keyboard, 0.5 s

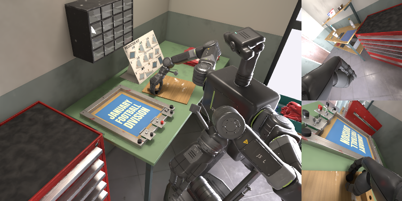R 86 952 1326, 0 100 0, -80 0 -61, 33, tips 15 22 124, 24 71 125, 7 71 125, -10 40 66, -21 39 60. L 110 573 374, 0 100 0, 87 0 49, 0, tips 13 -49 121, 21 -45 123, 5 -50 125, -12 -51 122, -28 -88 110. Base. Camera 975, 3 61 79, 100 -5 0

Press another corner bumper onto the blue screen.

R> x16 thumb 0 8 0 index 0 -7 0 middle 0 -9 0
